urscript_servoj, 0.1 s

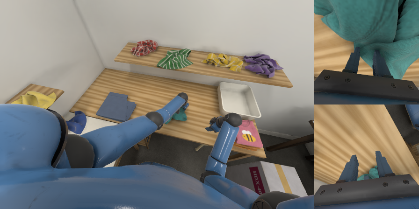R joints 14 5 112 11 -106 -69, 488 -272 899, 22 14 -97, -85 51 -13, 43. L joints -26 44 34 0 -59 -2, 665 -75 811, 29 -15 -95, 47 88 1, 33. Torso joints 696. Base. Camera 100 17 1611, 56 14 -82, 24 -97 0
servoj([0.2371, 0.0883, 1.9612, 0.1932, -1.8541, -1.2099]) # right
rq_move(137) # right
servoj([-0.4601, 0.7641, 0.6021, 0.0030, -1.0360, -0.0299]) # left
rq_move(166) # left
set_torso([0.696])
set_base([0.000, 0.000, 0.0000])

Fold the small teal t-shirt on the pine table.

servoj([-0.4554, 0.7689, 0.5917, 0.0047, -1.0307, -0.0352]) # left
rq_move(180) # left
set_base([0.000, 0.000, 0.0001])
